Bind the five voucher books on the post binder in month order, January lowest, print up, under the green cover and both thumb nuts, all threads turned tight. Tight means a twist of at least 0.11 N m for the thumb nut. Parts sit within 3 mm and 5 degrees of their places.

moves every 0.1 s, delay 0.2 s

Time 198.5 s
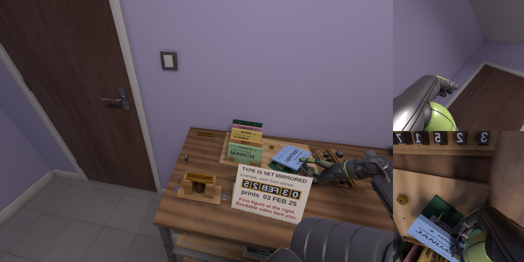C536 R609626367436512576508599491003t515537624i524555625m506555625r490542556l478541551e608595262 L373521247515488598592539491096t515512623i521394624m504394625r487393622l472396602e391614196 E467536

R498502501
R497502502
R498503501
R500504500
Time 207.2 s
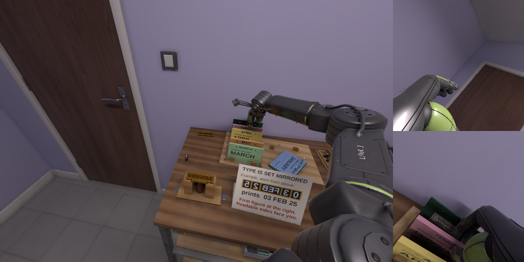C536 R566616419500600500531500595003t515537624i524555625m506555625r490541557l478541552e587554326 L373521247515488598592539491096t515512623i521394624m504394625r487393622l472396602e391614196 E467536

R503452497r499501499l500501499
R506446495500501500500
R510446492500503502500
R515458481499509508500
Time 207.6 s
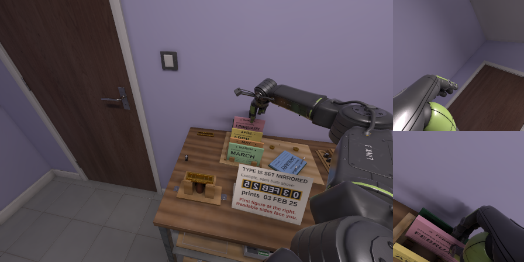C536 R567602419500600500531500595003t515537623i524555625m506555625r490542557l478542551e589551325 L373521247515488598592539491096t515512623i521394624m504394625r487393622l472396602e391614196 E467536

R519474469497516514500
R524491459496522520500
R527502452495527524500
R527508449495529526500
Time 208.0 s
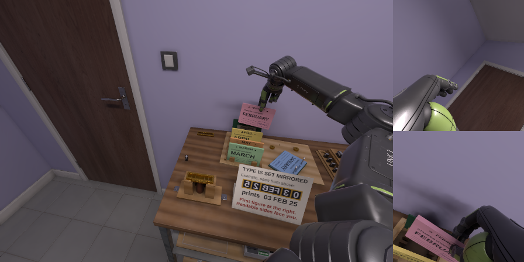C536 R573584411488599499543506590003t515537623i524555625m506555625r490542556l478542551e595550319 L373521247515488598592539491096t515512623i521394624m504394625r487393622l472396602e391614196 E467536

R525510450495529527500e526531458
R524513452495529527500e521536458
R521516455494529527500
R519518457494530527500
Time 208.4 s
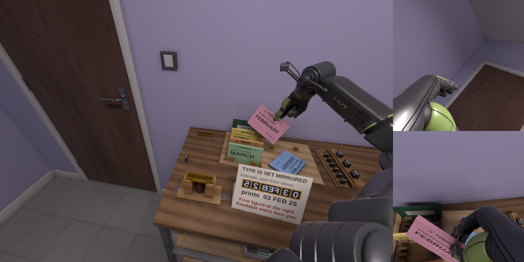C536 R583587391452588506569533565003t515537623i524555625m506555625r490542556l478542551e608562302 L373520247515488598592539491096t515512623i521394624m504394625r487393622l472396602e391614196 E467536

R518520460495530527500e506536456
R516521465495529526500e501536458
R512523469495528526500e497532460
R509523474495528526500e493531462
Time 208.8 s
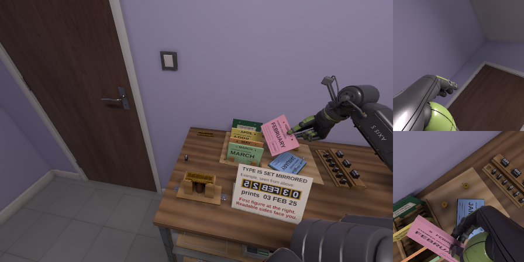C536 R591594373428563528569566529003t515537623i524555625m506555625r490542556l478542551e613577283 L373520247515488598592539491096t515512623i521394624m504394625r487393622l472396602e391613196 E467536

R507523479495528526500e489531467
R505523484495527525500e486531472
R502521488496525523500e485527476
R500515493497519517500e488519483
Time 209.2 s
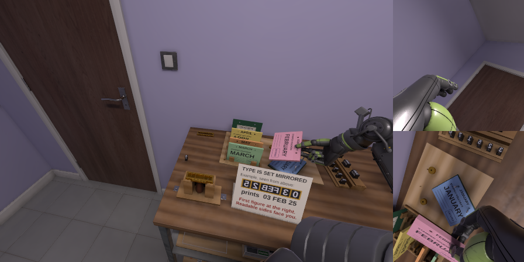C536 R595604363426536557543590498003t515537623i524555625m506555625r490542556l478542551e610592266 L373520247515488598592539491096t515512623i521394624m504394625r487393622l472396602e391613197 E467536

R499508497498512511500e492512491
R499504499499505505500
R499501500499501501500
hold
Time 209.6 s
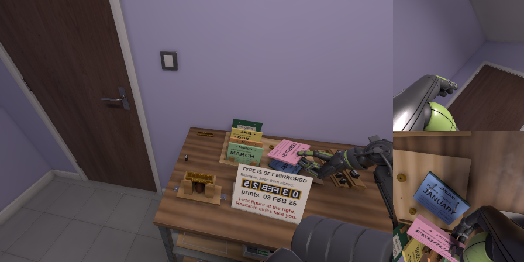C536 R596610360439521576514598485003t515537623i524555625m506555625r490542556l478542551e605601258 L373520247515488598592539491096t515512623i521394624m504394625r487393622l472396602e391613197 E467536

R499499500500500500500
R500500501
R505505504502500501500
R511512507503500501500
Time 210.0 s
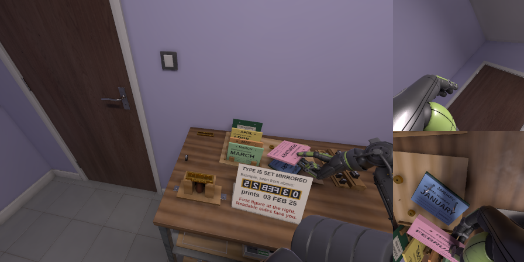C536 R596611360439521577513598484003t515537623i524555625m506555625r490542556l478542551e605601258 L373520247515488598592539491096t515512623i521394624m504394625r487393622l472396602e391613196 E467536

R516517510503500502500
R519520512503499502500e496506510
R518520512504499502500e495507512
R516519510503500502500e496506510
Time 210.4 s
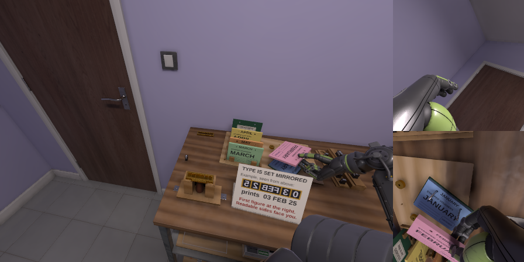C536 R601616362439517577510599487003t515537623i524555625m506555625r490542556l478542551e604602260 L373520247515488598592539491096t515512623i521394624m504394625r487393622l472396602e391613197 E467536

R510516507502501501500
R504512504
R501508501
R500505499500500500500e502497498
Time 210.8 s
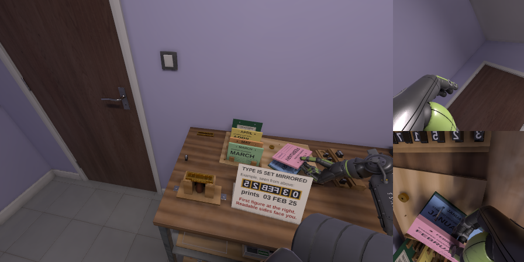C536 R608624367438511577507599492003t515537623i524555625m506555625r490542556l478542551e602605264 L373520247515488598592539491096t515512623i521394624m504394625r487393622l472396602e391613196 E467536

R499502500e504494496
R499501500e504494497
R498502501
R497502502
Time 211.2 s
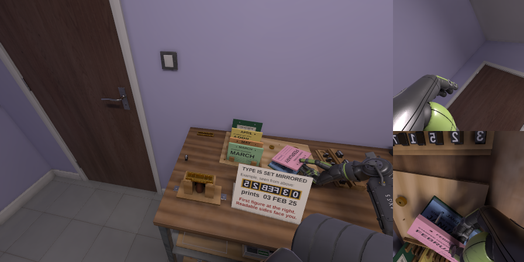C536 R608627367438511578507599492003t515537624i524555625m506555624r490542556l478542551e603604264 L373520247515488598592539491096t515512623i521394624m504394625r487393622l472396602e391613197 E467536

R498503501t500517493m500494497r500501499
R500504500
R500503500
hold
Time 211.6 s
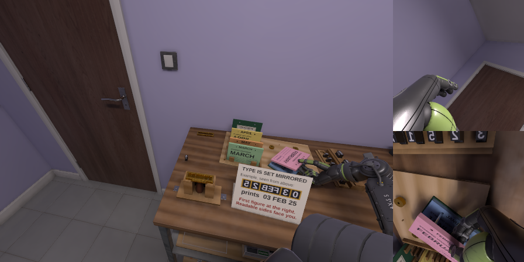C536 R608629367438511578508599492003t516537624i524555625m506554624r490542556l478542551e603604263 L373520247515488598592539491096t515512623i521394624m504394625r487393622l472396602e391614197 E467536

R499499500
hold
hold
hold
hold
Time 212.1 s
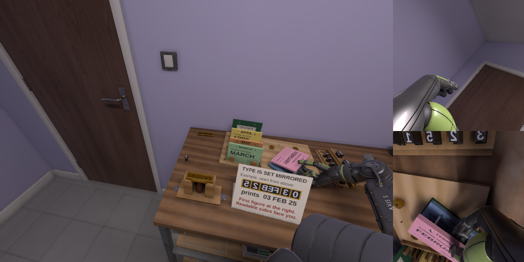C536 R608630367438511578508599492003t515537623i524555625m507555624r490543555l478542551e603604263 L373520247515488598592539491096t515512623i521394624m504394625r487393622l472396602e391614197 E467536

R498499501
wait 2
R499499501
hold
Rt500509497i499495498m499496498
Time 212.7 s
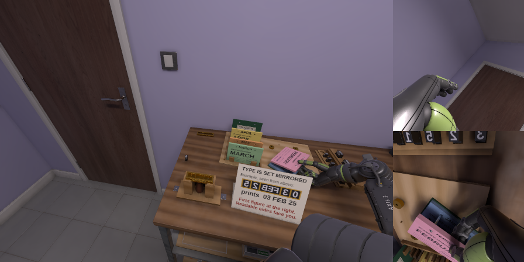C536 R608630367438511578508599492003t515537623i524555625m507555624r490543555l478542551e603604263 L373520247515488598592539491096t515512623i521394624m504394625r487393622l472396602e391614197 E467536

R499500500498500498500t501500500i500500501m500499500
R499500500496500497500t500498500i500502500m500502500
R499500500495500496500t500498500i500503500m501503500
R500501499493500494500m500503500
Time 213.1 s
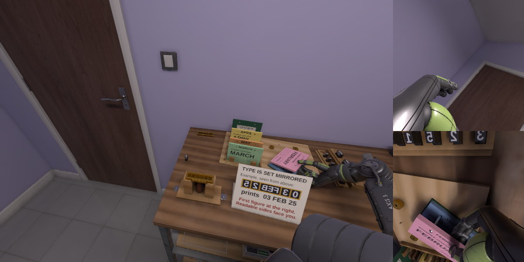C536 R608630367438514577509599490005t515535624i524556626m506555625r490543555l478542551e603604264 L373520247515488598592539491096t515512623i521394624m504394625r487393622l472396602e391614197 E467536

R501503498490500492500
R501503498488500491500
R501502498488501491500t500502500i500502500m500501500r500499501l500499501e508486508
R500502498490501491500t500501500m500501500r500499502
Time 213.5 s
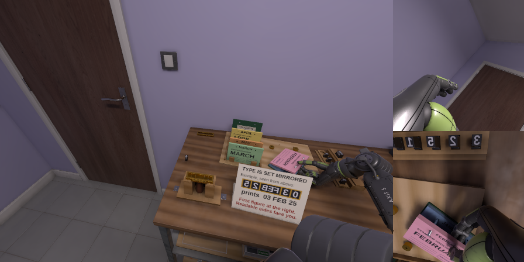C536 R609632367440529575519596478010t515533624i524558625m507558625r490543555l478542551e606599265 L373520247515488598592539491096t515512623i521394624m504394625r487393622l472396602e391614197 E467536

R500502498492500493500m500501500r500498502l501498502
R500501499495500496500r500499502l500500501
Rl501500501
Rl500500501
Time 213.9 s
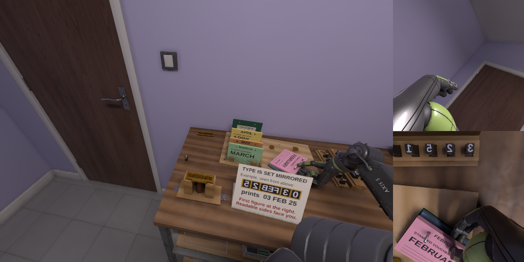C536 R609634365445546570529589464011t515534624i524560625m507560625r490541557l478541552e609593267 L373520247515488598592539491096t515512623i521394624m504394625r487393622l472396602e391613196 E467536

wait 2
R502496497
R503492494500499500500t500498500i500502500m500502500
R502482493500497498500
R499472494501494496500t500497500r500500502l501500502e504491498
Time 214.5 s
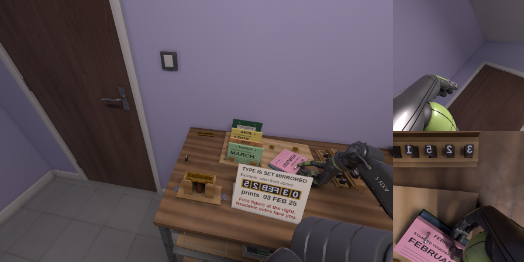C536 R610633365445547569529588464011t515535624i524560625m507560625r490541558l478541553e610592267 L373520247515488598592539491096t515512623i521394624m504394625r487393622l472396602e391613196 E467536

R489466500502486491500m500501500l500500503e505488505
R478466507502478485500e507483512
R471473512503473482500r500500502l500500502e507480516
R469481514503471481500e504483520
